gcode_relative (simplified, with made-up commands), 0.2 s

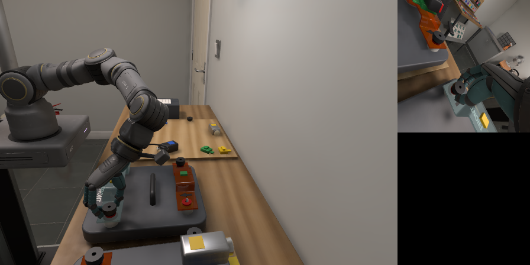R 363 -372 72, 0 1 -100, -89 -46 0, 20, tips 8 22 104, 22 57 106, 7 51 104. Base. Camera 484 -784 424, 14 91 -40, 99 -13 5

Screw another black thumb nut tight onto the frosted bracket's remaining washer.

G91 G1 X2.0 Y5.2 Z27.2 A-0.4 B-0.2 C0.8 S41.1
M100 (thumb) 3.2 -12.4 -0.1
M100 (index) -2.1 9.4 0.1
M100 (middle) -0.8 16.7 1.2
